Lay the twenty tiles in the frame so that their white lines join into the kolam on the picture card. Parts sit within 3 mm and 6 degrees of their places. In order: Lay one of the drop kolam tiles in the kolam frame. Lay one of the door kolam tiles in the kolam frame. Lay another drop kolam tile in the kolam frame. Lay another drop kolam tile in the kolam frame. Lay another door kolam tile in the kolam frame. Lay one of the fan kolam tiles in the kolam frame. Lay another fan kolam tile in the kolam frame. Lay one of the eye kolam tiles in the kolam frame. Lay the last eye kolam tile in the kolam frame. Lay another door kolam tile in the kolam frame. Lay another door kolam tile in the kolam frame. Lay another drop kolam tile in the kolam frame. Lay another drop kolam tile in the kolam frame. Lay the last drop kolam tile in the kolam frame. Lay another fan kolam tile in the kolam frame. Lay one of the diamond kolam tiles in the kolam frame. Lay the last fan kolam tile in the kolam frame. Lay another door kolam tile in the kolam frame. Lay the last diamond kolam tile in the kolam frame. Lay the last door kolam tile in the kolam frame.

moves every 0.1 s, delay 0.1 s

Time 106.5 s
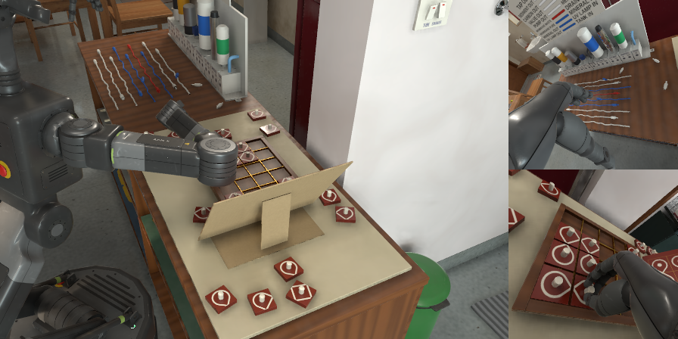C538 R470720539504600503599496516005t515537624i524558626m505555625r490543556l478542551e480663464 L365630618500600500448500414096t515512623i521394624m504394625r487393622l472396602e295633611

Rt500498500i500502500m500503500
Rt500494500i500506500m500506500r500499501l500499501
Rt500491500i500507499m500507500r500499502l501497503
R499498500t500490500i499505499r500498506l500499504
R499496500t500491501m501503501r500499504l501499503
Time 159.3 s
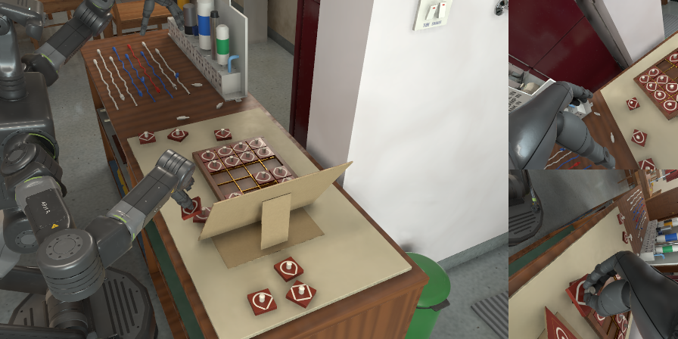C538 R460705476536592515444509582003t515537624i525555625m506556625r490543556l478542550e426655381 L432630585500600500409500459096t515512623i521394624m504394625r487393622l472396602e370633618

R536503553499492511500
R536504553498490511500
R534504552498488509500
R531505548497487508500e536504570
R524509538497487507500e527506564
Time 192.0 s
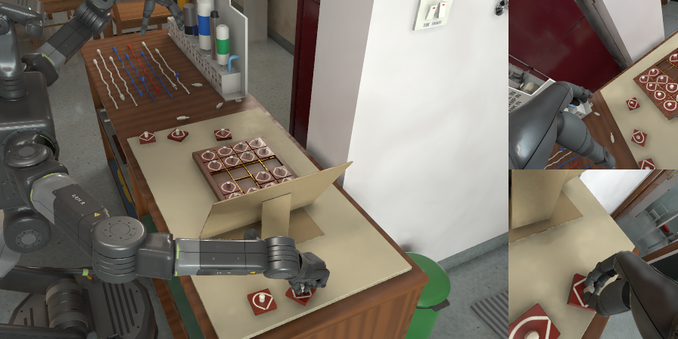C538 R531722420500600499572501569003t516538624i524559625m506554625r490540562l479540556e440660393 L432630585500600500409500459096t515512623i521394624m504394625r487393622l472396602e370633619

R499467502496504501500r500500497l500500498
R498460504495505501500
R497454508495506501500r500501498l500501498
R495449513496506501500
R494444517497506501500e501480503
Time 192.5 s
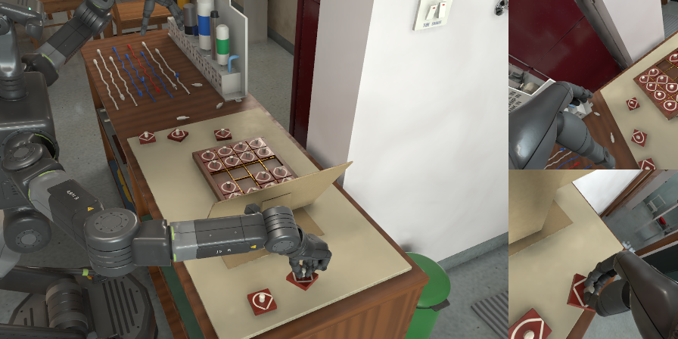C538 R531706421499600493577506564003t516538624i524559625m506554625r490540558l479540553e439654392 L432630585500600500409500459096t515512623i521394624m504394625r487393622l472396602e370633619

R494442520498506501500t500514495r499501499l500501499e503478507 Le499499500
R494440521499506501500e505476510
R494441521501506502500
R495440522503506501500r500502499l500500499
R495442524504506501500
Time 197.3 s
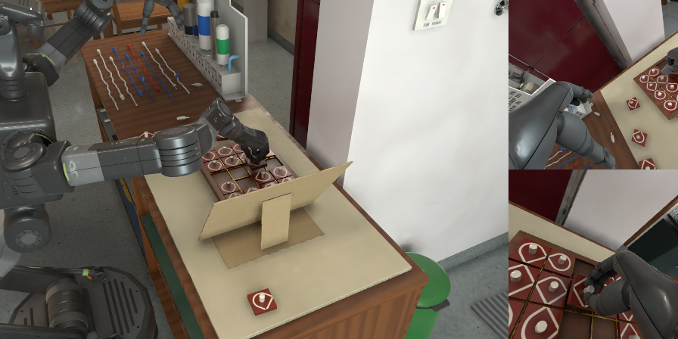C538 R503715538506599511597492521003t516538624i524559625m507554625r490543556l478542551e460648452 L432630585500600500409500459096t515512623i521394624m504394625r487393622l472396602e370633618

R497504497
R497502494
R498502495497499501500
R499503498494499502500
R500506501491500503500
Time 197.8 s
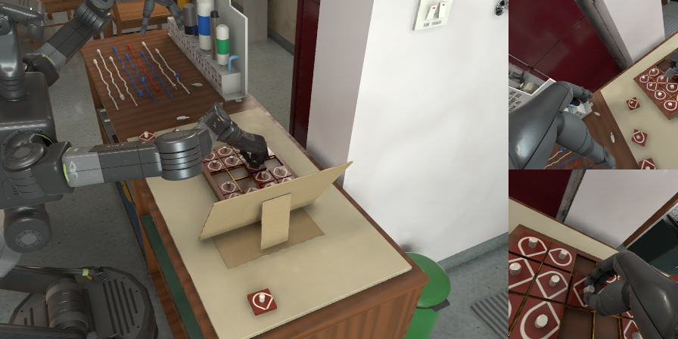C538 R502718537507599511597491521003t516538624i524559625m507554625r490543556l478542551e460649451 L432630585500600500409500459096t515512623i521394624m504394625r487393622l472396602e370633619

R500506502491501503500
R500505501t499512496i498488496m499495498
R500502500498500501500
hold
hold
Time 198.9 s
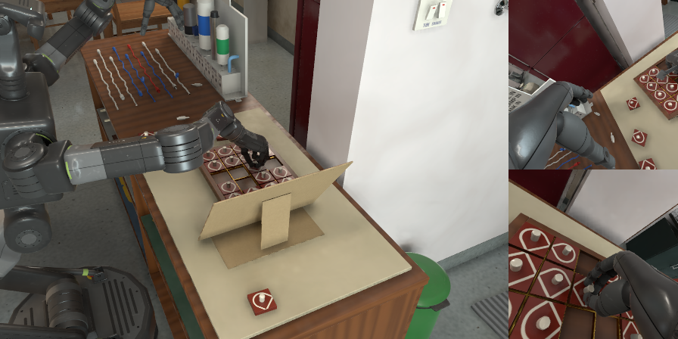C538 R503720538503600500598497522005t516537624i525560626m506553624r490543556l478542551e460649457 L432630585500600500409500459096t515512623i521394624m504394625r487393622l472396602e370633619

Rt500497500i500502500m500504501
Rt500493500i499507499m500512500r500499504l500499503
Ri499506500m500510501
Ri499503500r500498507l501498506
Rr500500504l501499504
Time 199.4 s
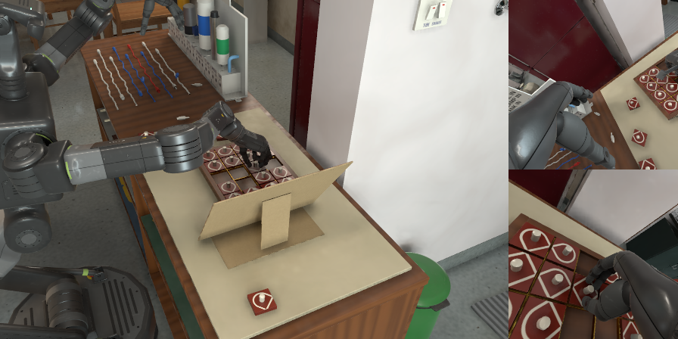C538 R503720538503600501598497522021t516530624i524567625m506565625r490542559l478541553e460649458 L432630585500600500409500459096t515512623i521394624m504394625r487393622l472396602e370633618

R499497499t499499501r500501503l500500503
R499493500500499500500i500499500r500500502l500500502
R498486501500497500500m501500500
R493480511500494501500e498490506
R485477526500492501500r500499501l501500501e496488517
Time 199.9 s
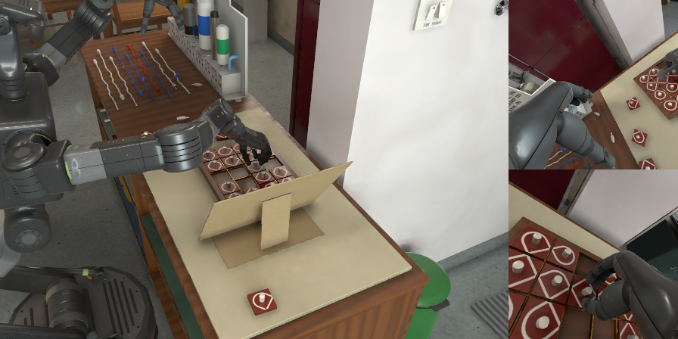C538 R503717539503600501597497524022t515528625i524566625m506565626r490541564l478540558e460648457 L432630585500600500409500459096t515512623i521394624m504394625r487393622l472396602e370633618

R477480541500491500500e494491531
R473487549499491500500r500499501e492497538
R471493553500491501500r500500501e490501543
R470497554500491501500r500500501
R470499554500491501500
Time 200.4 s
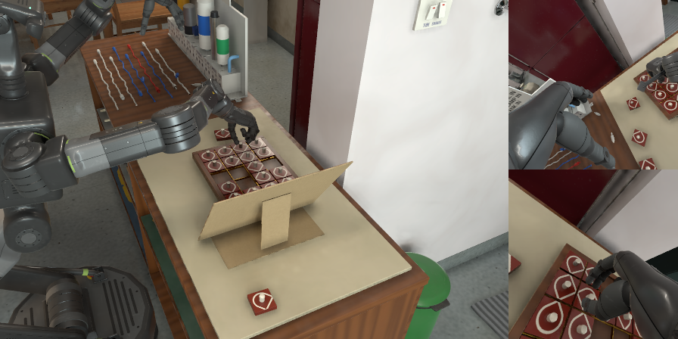C538 R491710560501600500592499538022t515528625i524566625m507565626r490540566l479540559e457645470 L432630585500600500409500459096t515512623i521394624m504394625r487393622l472396602e370633619

R470500553500491500500
R471503553500491500500
R472505551501490500500e481527542
R476507542501491500500e483533534
R483509528501493500500e487529523
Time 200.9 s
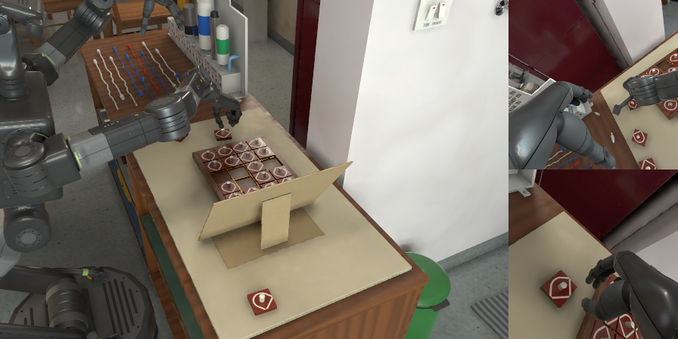C538 R477712585500600500585500552022t515528625i524566625m507565626r490540566l479540559e448651492 L432630585500600500409500459096t515512623i521394624m504394625r487393622l472396602e370633619

R492505514500496500500e490517514
R496502505
hold
hold
hold
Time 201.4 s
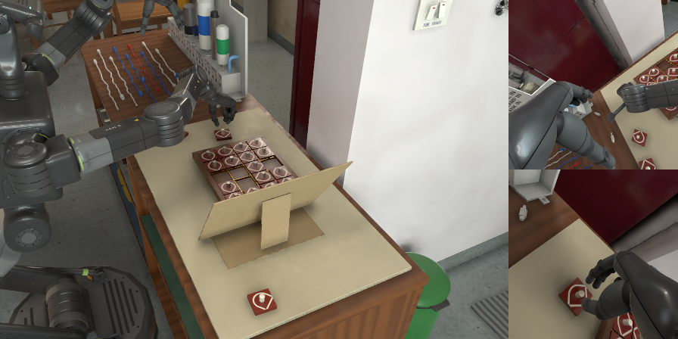C538 R474714591500600499583500556022t515528625i524566625m507565626r490540566l479540559e444659498 L432630585500600500409500459096t515512623i521394624m504394625r487393622l472396602e370633618

R500505499
R501510499t500501500i500498500m500499500
R501516499
R501515499t500504500i500497500m500497500
R500513499t500505499i500499500m500498499
R500509499t501509497i499496499m499496498r500500498l500500499
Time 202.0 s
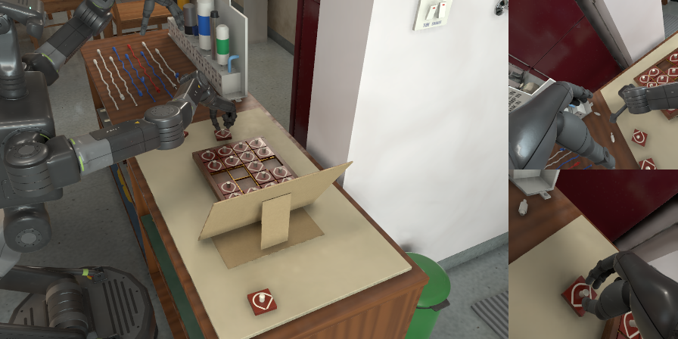C538 R474719591500600499583500556019t515529625i524564625m507564626r490540566l479540559e444662499 L432630585500600500409500459096t515512623i521394624m504394625r487393622l472396602e370633618

R499505499t500505500i500495500m500495500r499500500l500499501e499510500
R499503498r500500501e500510500
R499502498t500495501i500496500m500497501r500500501e499510500
R500502499t500502499i499499499m500499499e498507500
Rt501509497i499496498m499497498r500500498l500501498e498505501
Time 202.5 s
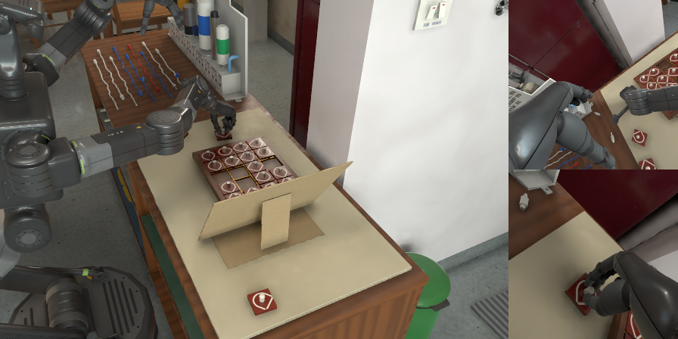C538 R474723591500600499583500556009t515535625i524559626m507559625r490540566l479539560e444666498 L432630585500600500409500459096t515512623i521394624m504394625r487393622l472396602e370633618

Rt501515495i499495498m500495497r500500497l501500497
Ri499494498r500500497l501500497
Ri499493498m500494498r500500497l501501497
Rr500500497l501500497
R500496498500499500500r500500497l500500498
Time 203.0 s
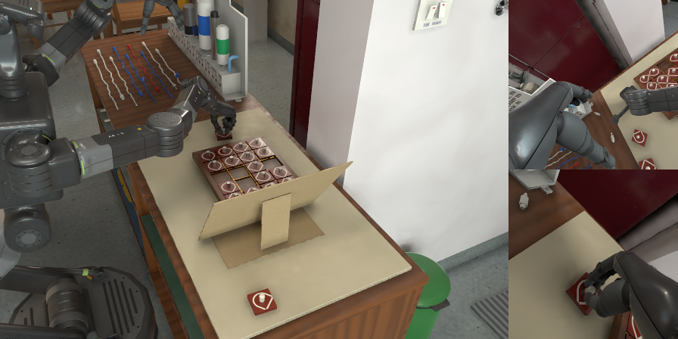C538 R474723592500600500583500556005t515537623i524558625m507558624r490540563l479539557e443668499 L432630585500600500409500459096t515512623i521394624m504394625r487393622l472396602e370633618

R500492498500496500500t501512496m499494497r500500497l500500498
R499485498500492499500r500501497l500500498
R499476499500487498500t502514495i498492497m500493497l500501498
R493469496501483497500r500501498l500501498
R483466490501481496500
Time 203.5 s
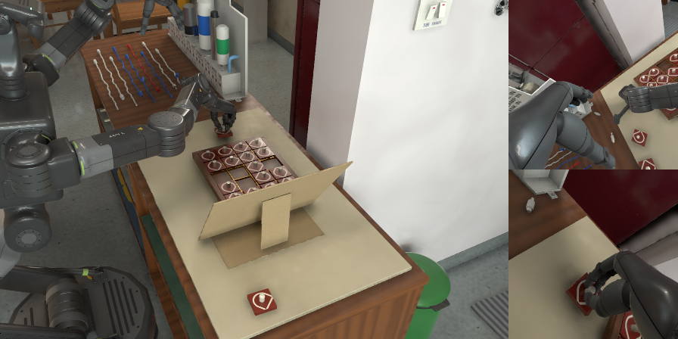C538 R474719591501600499577500564004t515538623i524557625m506557624r490541558l479540553e445666496 L432630585500600500409500459096t515512623i521394624m504394625r487393622l472396602e370633618

R467474482501480496500
R455485476501479497500m499494497r499501499l500501499e518493467
R448497471501479498500e517498464
R447501466500479498500e515500464
R454502459500479498500t501513495r500502499e514502461
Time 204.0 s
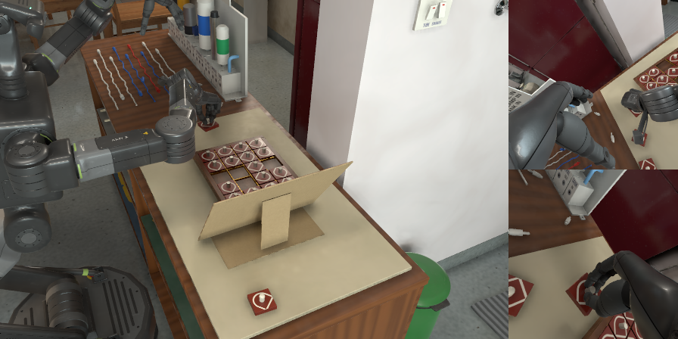C538 R457709582508600503549493587004t515538623i523557625m506557624r490542557l478541551e455661478 L432630585500600500409500459096t515512623i521394624m504394625r487393622l472396602e370633619

R466501452499478499500e514501453
R488501448499478500500e513500446
R513500449498478500500e510499443
R536499455498479500500e506498446
R548498462498479500500
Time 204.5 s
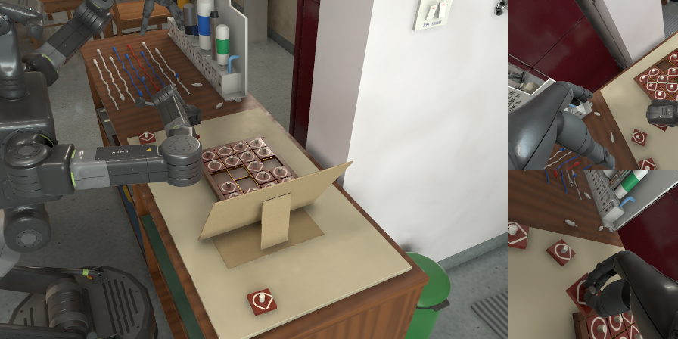C538 R448710562509599505518493598004t515538623i523557625m506557624r490543556l478541551e460661459 L432630585500600500409500459096t515512623i521394624m504394625r487393622l472396602e370633618

R553498468498479500500
R554498471499479500500
R555498472499478499500
R555498471499478499500
R552497469499478499500
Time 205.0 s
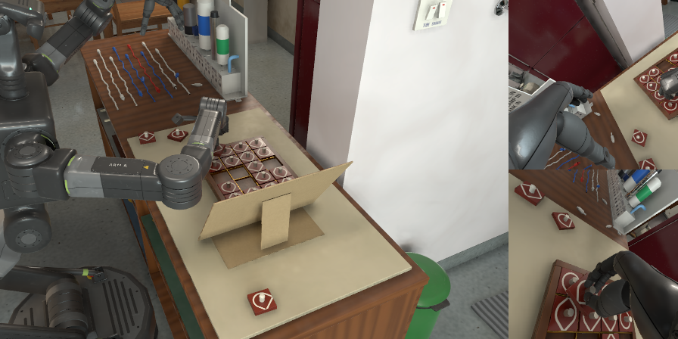C538 R473709546508600505484496599004t515538623i523557625m506557624r490543556l478541551e461664444 L432630585500600500409500459096t515512623i521394624m504394625r487393622l472396602e370633619

R549498465500478499500t500513496i498491497
R541498459500478498500
R531498454501478498500e500499498
R518502456501479499500
R507508464501480500500
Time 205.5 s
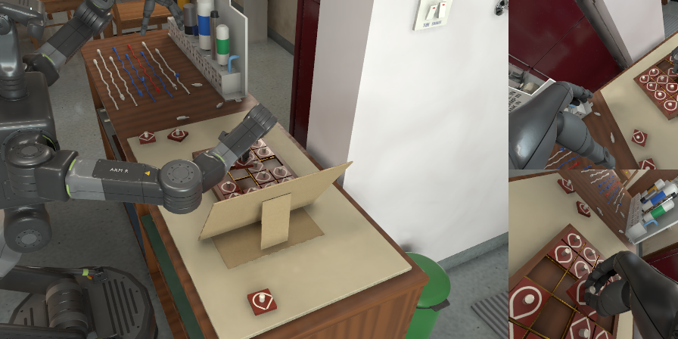C538 R495709529507599508450496586004t515537624i523557625m506557624r490543556l478541551e461667445 L432630585500600500409500459096t515512623i521394624m504394625r487393622l472396602e370633619

R500514476501483500500
R498513488501488500500
R499509495500493499500
R498503499
hold
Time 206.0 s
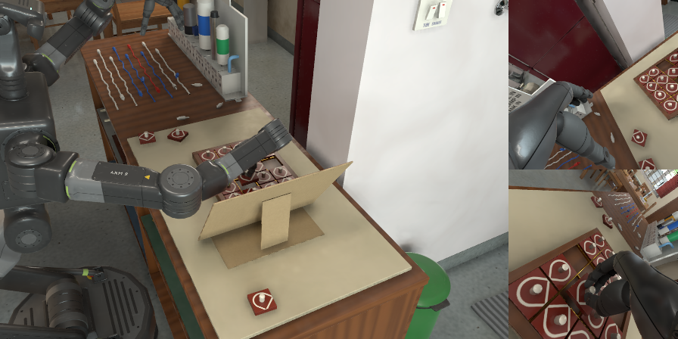C538 R497714519505599512430494572004t515537624i523557625m506557624r490543556l478541551e460669444 L432630585500600500409500459096t515512623i521394624m504394625r487393622l472396602e370633619

hold
hold
R501504501499498502500
R501508502499496504500
R500510502500496504500
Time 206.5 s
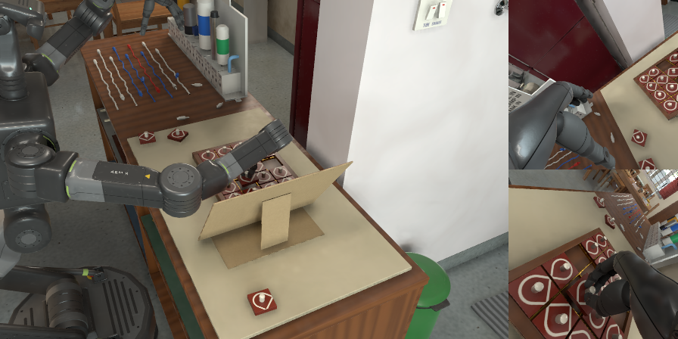C538 R497715519503599511429495570004t515537624i523557625m506557624r490543556l478541551e460669445 L432630585500600500409500459096t515512623i521394624m504394625r487393622l472396602e370633619

R499508500500498502500
R497504496
R496502493
R497502494497500501500
R499503499494500502500
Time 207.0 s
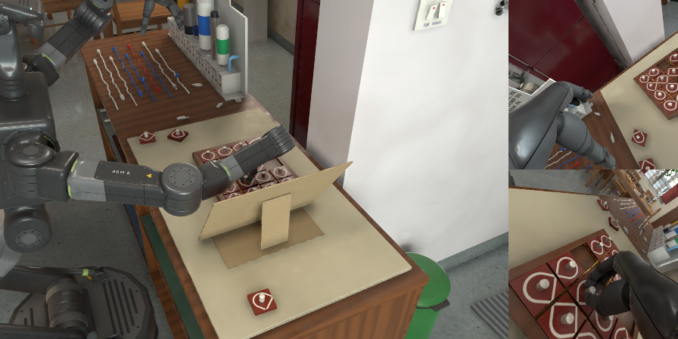C538 R497718518500599511427493568004t514538624i523557625m505557624r490543556l478541551e460671448 L432630585500600500409500459096t515512623i521394624m504394625r487393622l472396602e370633619

R501506502491500503500
R501506502491500503500
R500504501494500502500
hold
R499501499499500500500
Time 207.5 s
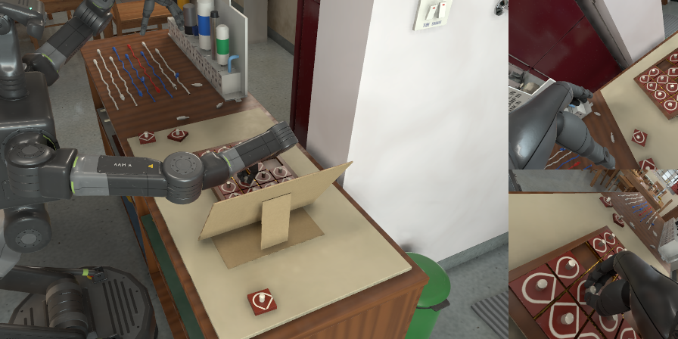C538 R497720519496600500427497569004t514538624i523557625m505557624r490543556l478541551e460670457 L432630585500600500409500459096t515512623i521394624m504394625r487393622l472396602e370633619

hold
hold
R500501499t500506498i499495498m500497499
R500500500t500501500i500499500m500500501
Rt500499500i500501500m500501500
Rt500498500i500502500m500502500
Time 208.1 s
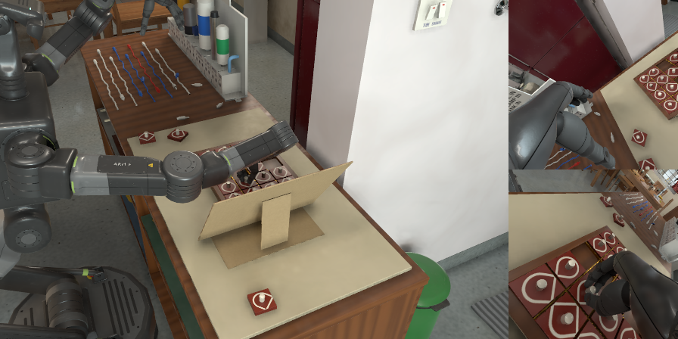C538 R497720519496600500427497569006t514537624i523558625m505558625r490543556l478541551e460670458 L432630585500600500409500459096t515512623i521394624m504394625r487393622l472396602e370633619

Rt500498500i500502500m500502500
Rt500497500i500502500m500503500
Rt500491501i500506500m500507500r500498503l500500502
Rt500490501m501505500r500499503l500499503
R499498499t500489501r500498506l501498506
R499497499t501490501r500499503
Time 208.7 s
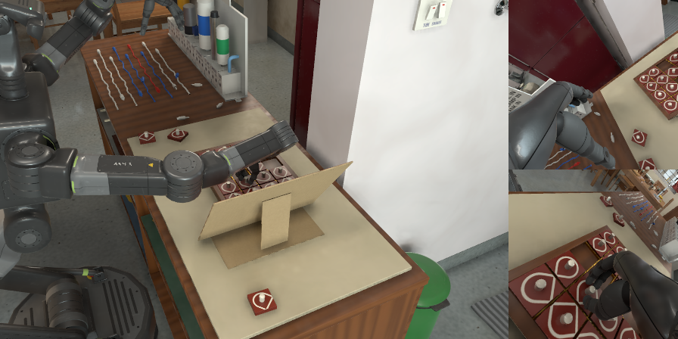C538 R497720519496600499427498569019t515531624i524565625m506565625r490542559l478541553e460670458 L432630585500600500409500459096t515512623i521394624m504394625r487393622l472396602e370633619

R499494499500501500500m500501500l500500503
R497488501500503500500t500499500r500500502l500500502
R492480507500505499500t500503500
R485474515501507499500t500504500r500500502e503489488
R475477527501509499500t500503500r500500502l501500501
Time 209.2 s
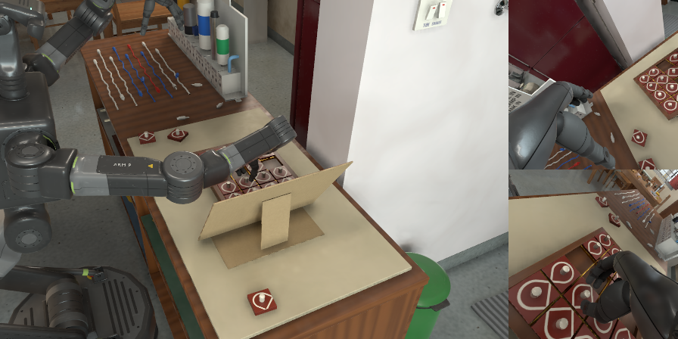C538 R496715521497600499430498572026t515525625i524566625m506566625r490541563l478540558e460669455 L432630585500600500409500459096t515512623i521394624m504394625r487393622l472396602e370633619

R466485537500509500500t500502500r500500502
R460491543500509500500l500500501
R459493546500509500500r500499501e500499509
R459494545501509499500r500499501e500497512
R459495545501509499500e499496516
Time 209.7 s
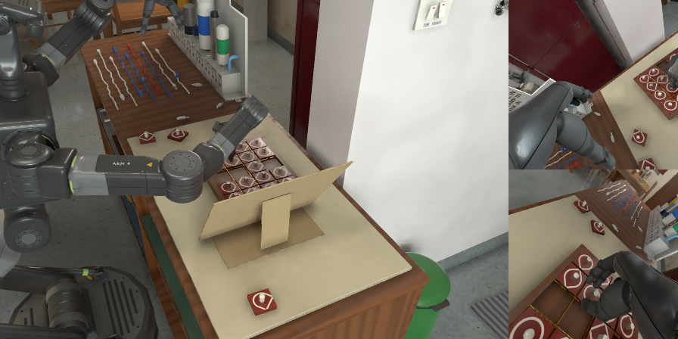C538 R479709539498600499442499581023t515528625i524566625m506566625r490540565l478539559e461666454 L432630585500600500409500459096t515512623i521394624m504394625r487393622l472396602e370633619

R459497544501509500500e498498520
R460499544500509500500e497497524
R460500544500508499500e496497527
R460500544501508499500e495496530
R460501544501509499500e493495532
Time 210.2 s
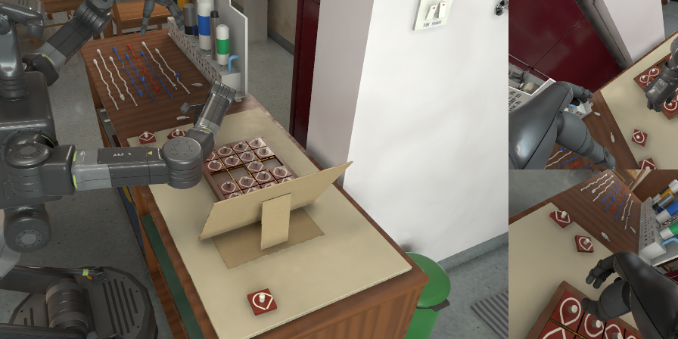C538 R460709561499600500454500589023t515528625i524566625m506566625r490540566l478539559e459664464 L432630585500600500409500459096t515512623i521394624m504394625r487393622l472396602e370633619

R460502543500509500500e490495535
R460504543500509499500e488495538
R461505542500509499500e486496538
R465507538501509499500e486496534
R472507531501508499500
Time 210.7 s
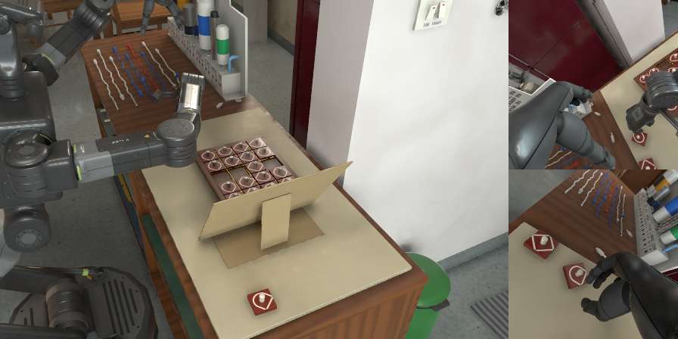C538 R441711582500600499468501595023t515528625i524566625m506566625r490540566l478539559e454662481 L432630585500600500409500459096t515512623i521394624m504394625r487393622l472396602e370633619

R481507520501506499500
R488505511501504500500
R494503504
hold
hold
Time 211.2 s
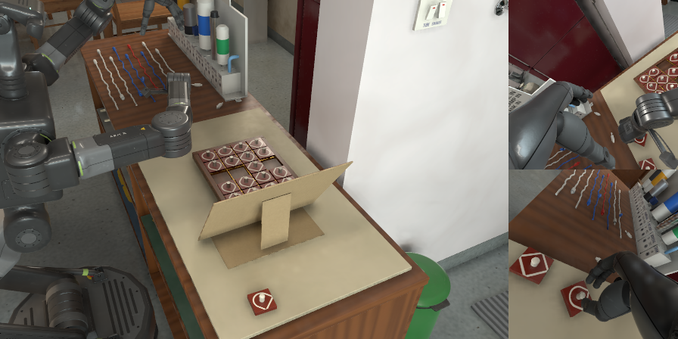C538 R434714590500600500475500597023t515528625i524566625m506566625r490540566l478539559e450661489 L432630585500600500409500459096t515512623i521394624m504394625r487393622l472396602e370633618

R500500499
R500504499
R501510498t500502500i500498500m500498501
R501514498t500505499m500499500
R501516498t500502500m500499500
R500513499t500502500m500499500
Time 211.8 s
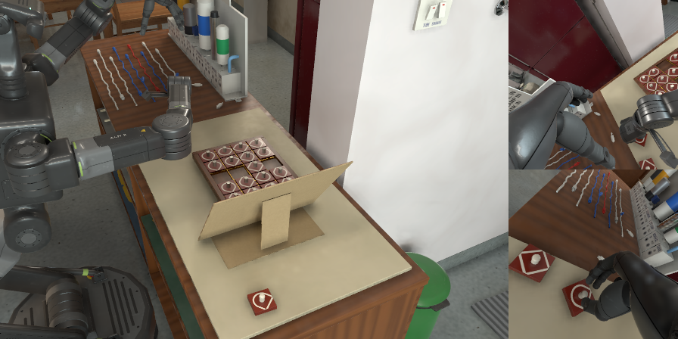C538 R434718590500600500475500597019t515530624i524564625m506565625r490540566l478539559e450665489 L432630585500600500409500459096t515512623i521394624m504394625r487393622l472396602e370633618

R499509499t500506498i500497499m500496499r500500499l501500499
R499504499t500504500i500495500m500496500r500500501l501500500
R500503499m500495500
R500502499t499501501i500497501m500496501r500500501
R500502499t500503500i500495500m500496500
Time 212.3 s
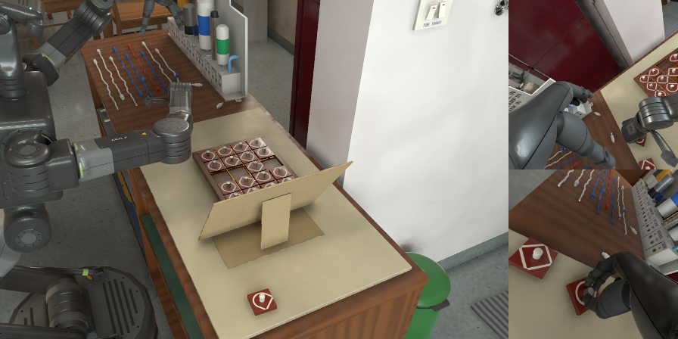C538 R434722590500600500475500597011t515534624i524560625m506561625r490540566l479539559e450666490 L432630585500600500409500459096t515512623i521394624m504394625r487393622l472396602e370633618

R499501499t500504500i500494500m500495500
Rt500499500i500497500m500495500
Rt500506498i499497498m500498498r500500499
Rt501513495i498495497m500496497r500500497l500500498
hold
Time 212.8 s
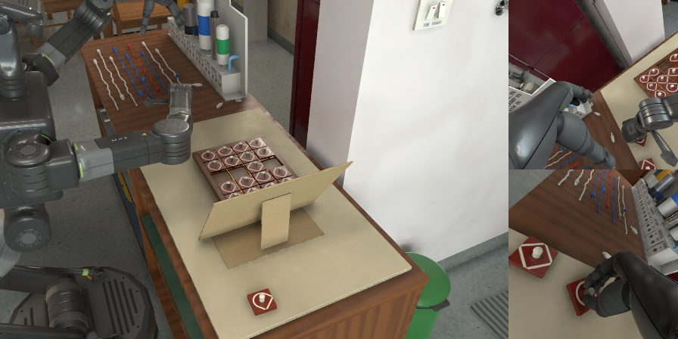C538 R434723590500600500475500597007t515534625i524556626m506555626r490540566l479539559e449667490 L432630585500600500409500459096t515512623i521394624m504394625r487393622l472396602e370633618

R500495498500499500500r500500497l500500497
R499490498499497500500i499494498r500500497
R500479498499493499500i499493498r500500497l501500498
R500466499499489499500m500495498r500500497l501501498
R507460490499487499500t501511497r500500497l500501498
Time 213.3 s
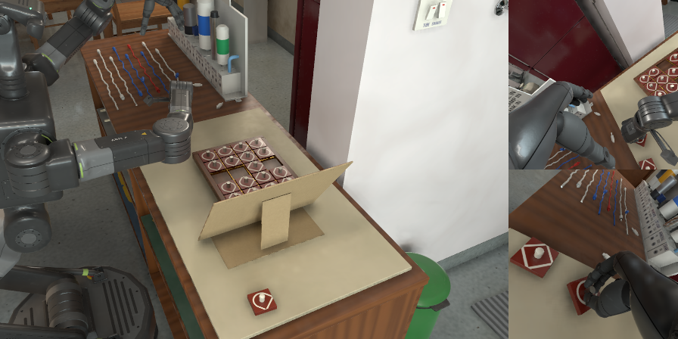C538 R434720590500600499471501596005t515537624i524557625m506556625r490540562l479540556e449666490 L432630585500600500409500459096t515512623i521394624m504394625r487393622l472396602e370633618

R516465474498486499500t501512496l500500498
R526475459498485499500r500501497l500500498
R531484452498485499500t502514495i498492497m499494497l500501498
R533491449498485500500t502515495i498491497m499493497e514500465
R533495447498485499500r499501499l500501499e513500465
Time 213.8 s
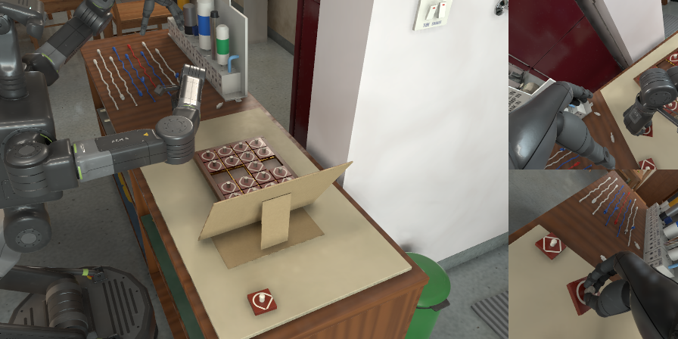C538 R443706577503600497450504586004t515537624i524557626m506556625r490540558l479541552e454662482 L432630585500600500409500459096t515512623i521394624m504394625r487393622l472396602e370633618

R532496448498485499500l500501499e511501467
R533499447498485499500r500501499e509503468
R533500448498485499500
R534501447498485499500
R533503448498485498500i498491496r499502499
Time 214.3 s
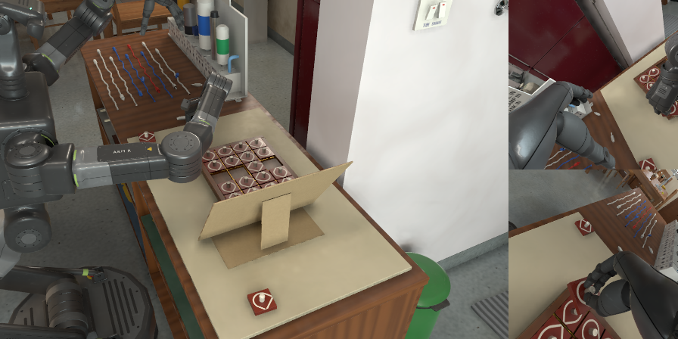C538 R459705553506600496430507571004t515537624i524557626m506556625r490542556l478542551e459663465 L432630585500600500409500459096t515512623i521394624m504394625r487393622l472396602e370633619

R533505448498485498500e503501476
R530509451498485498500e502501479
R525514459498485499500e501503486
R518517470499487499500
R510517484499490499500
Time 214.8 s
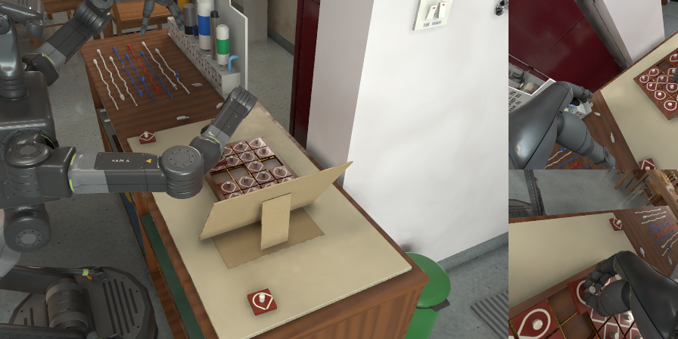C538 R475708530510599496415510552004t515537624i524557625m506556625r490543556l478542551e461664454 L432630585500600500409500459096t515512623i521394624m504394625r487393622l472396602e370633619

R503511494499494499500
hold
R499501499
hold
hold
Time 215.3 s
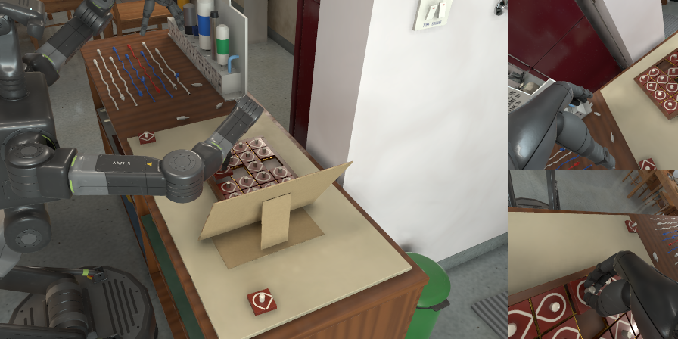C538 R477714526511599495410512543004t515537624i524557625m506556625r489543556l478542551e461666454 L432630585500600500409500459096t515512623i521394624m504394625r487393622l472396602e370633619

R501504499500497502500
R502508499501495504500
R501510500
R499507500
R495504501
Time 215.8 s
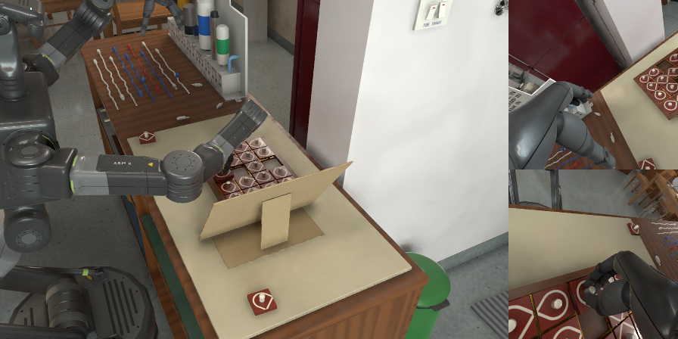C538 R478717526507600497408508539004t515537624i524557625m506556625r489543556l478542551e460668456 L432630585500600500409500459096t515512623i521394624m504394625r487393622l472396602e370633619

R493502501500500500500
R495502501501500503500
R499504499502500506500
R501506498503500509500
R502506498503499508500
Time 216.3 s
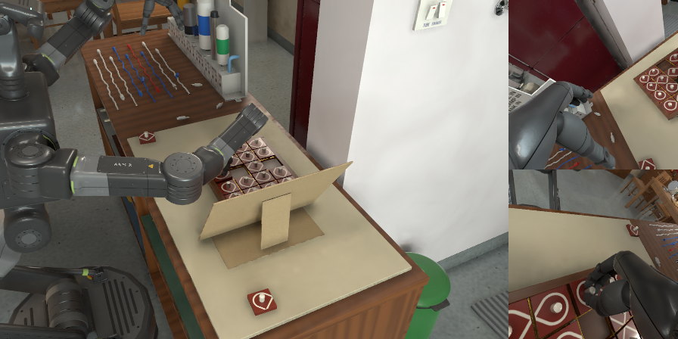C538 R477719527501600499408501539004t515537624i523556625m506555625r489543556l478542551e460671457 L432630585500600500409500459096t515512623i521394624m504394625r487393622l472396602e370633619

R501504498502499506500
hold
hold
hold
R500501498t501512496i499494498m500496498
R500500498t500504499i500498499m500499499
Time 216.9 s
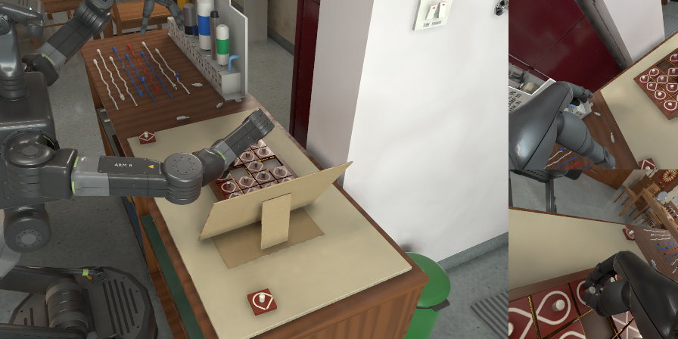C538 R477720526496600501408496539004t515537624i524556625m506555625r489543556l478542551e459672458 L432630585500600500409500459096t515512623i521394624m504394625r487393622l472396602e370633619

Rt500499500i500501500m500501500
Rt500498500
R500500498t500497500i499502500m500501500
Rt500497500i500502500m500502500
Rt500493500i500506500m500507500r500499501l500499501
Rt500491501i500507500m500509500l500500503
R500498499t500490501i500505500m501508500r500498506l500499504
R500497499500501500500t501491501m501503500r500499504l501498506
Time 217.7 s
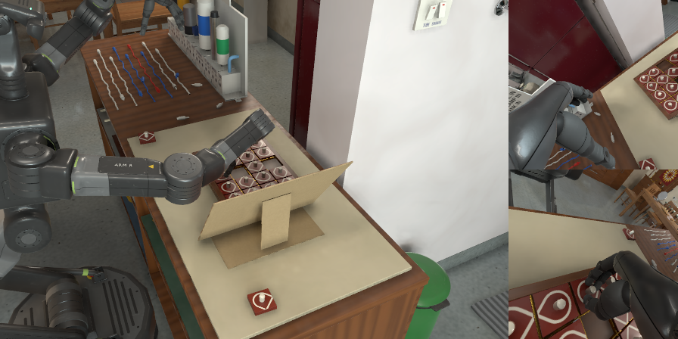C538 R478720526496600500408496538016t515532623i524563625m506563625r490542556l478542552e459672458 L432630585500600500409500459096t515512623i521394624m504394625r487393622l472396602e370633619

R499494500500502500500t501492501r500500505l501498503
R497489501500503500500t500497500m500499500r500499505l500500502
R491480506501505499500t500503500r500499505l500500502
R484475512501507499500e502489494
R471477523500508499500t500504500e501491497
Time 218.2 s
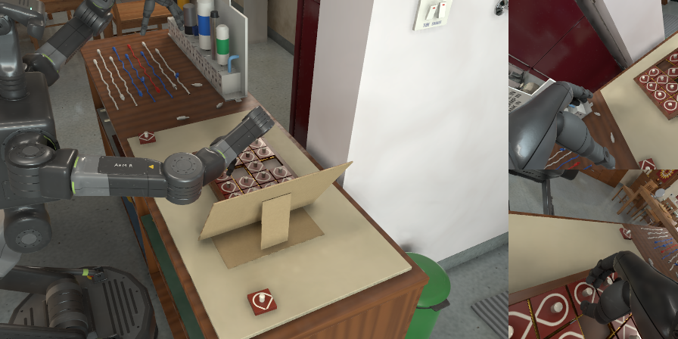C538 R477717527496600500409496542027t515524624i524566625m506566625r490540565l478540558e460671457 L432630585500600500409500459096t515512623i521394624m504394625r487393622l472396602e370633619

R462485531499509500500e500495503
R455491537500509500500l501499501e499500508
R455493538500509500500e498500511
R454494537500509499500e498499515
R454496537500509499500e498500518
